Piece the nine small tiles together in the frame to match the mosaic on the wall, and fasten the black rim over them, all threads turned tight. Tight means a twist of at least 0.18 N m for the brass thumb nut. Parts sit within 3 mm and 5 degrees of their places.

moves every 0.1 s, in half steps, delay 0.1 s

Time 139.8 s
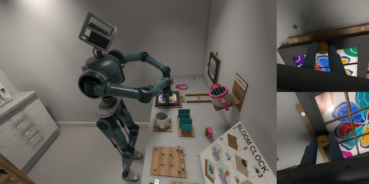C531 R534681482500600500550500586024e494611420 L542680528499600500570501429025e498604585

R500500500500610500500 L500500500499610498500
R500500500500610500500 L500500500500610500500
R500500500500610500500 L500500500500610500500
R500500500501610502500 L500500500500610500500e503488501
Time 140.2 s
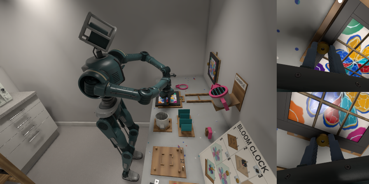C531 R534681482500600500595500530024e493613420 L542680528499600500504500400025e498603585

R500500500501608502500 L500500500500608500500
R500500500501610502500e490522502 L500500500500610500500
R500500500501610502500 L500500500500610500500
R500500500501608502500 L500500500500608500500
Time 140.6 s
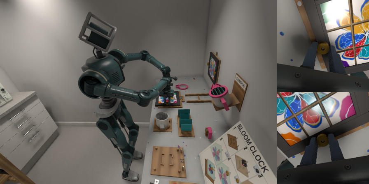C531 R534681482500600500587500450024e492616420 L542680528500600500429500429025e499602585

R500500500501610502500 L500500500500610500500
R500500500501610502500 L500500500500610500500
R500500500501610502500 L500500500500610500500e506486498
R500500500501610502500 L500500500500610500500
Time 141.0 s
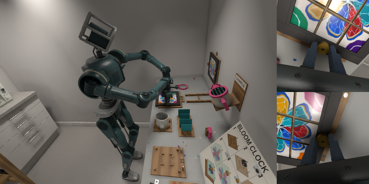C531 R534681482500600500511500401024e490621421 L542680528500600500401500515025e500600584

R500500500501610502500 L500500500500610500500
R500502500501610502500 L500500500500612500500
R500502500500610500500 L500500500500610500500
R500502500500612500500 L500500500500610500500
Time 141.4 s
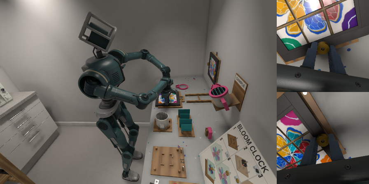C531 R534681482500600500443500418024e488623422 L542680528500600500436500577025e500599584

R500502500500612500500e485524510 L500500500500610500500
R500502500501608502500 L500500500500610500500
R500502500501606502500 L500500500500608500500
R499502498500590500500 L500500500500590500500
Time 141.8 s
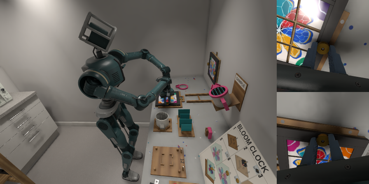C531 R534681482500600500400500497024e485629425 L542680528500600500524500597025e500598584

R499502498500570500500 L500500500500570500500
R499502498500540500500 L500500500500540500500
hold
hold
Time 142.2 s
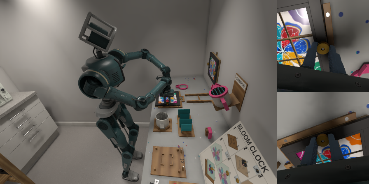C531 R534681482500600500405500530024e484630426 L542680528500600500554500584025e501597584

R499502498500500500510 L500500500500500500510
R499502498500500500509 L500500500500500500508e502494499
Le502494499
R501498502500498500500
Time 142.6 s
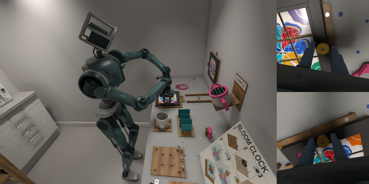C531 R534681482500600500405500531033e483631426 L542680528500600500554500584033e501597584

R501498502500494500500 L500500500500496500500
R501500502500474500500 L500500500500474500500
R500500500500448500500 L500500500500448500500
R500500500500422500500 L500500500500424500500
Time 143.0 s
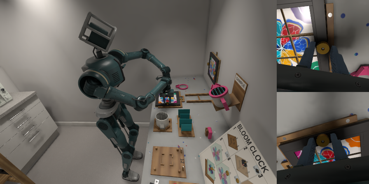C531 R534681482500600500401500511033e484629425 L542680528500600500537500593033e501597584

R500500500500406500500 L500502500500406500500
R500500500500402500500 L500500500500400500500
R500500500500398500500 L500500500500398500500e500500500
R500500500499398498500 L500500500500398500500
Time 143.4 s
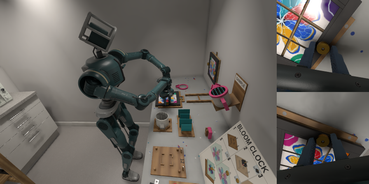C531 R534681482500600500419500441033e487625423 L542680528500600500464500593033e500598584

R500498500499400498500e506488493 L500500500500400500500
R500498500500400500500 L500500500500400500500
R500500500500398500500 L500500500500398500500
R500500500500398500500 L500500500500396500500
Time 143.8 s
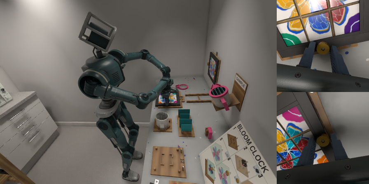C531 R534681482500600500484500401033e489622422 L542680528500600500409499542033e500599584

R500500500500400500500 L500500500500398500500
R500500500500400500500 L500500500500400500500
R500500500502400499500 L500500500500400500500e497500503
R500500500502398499500 L500500500500400500500
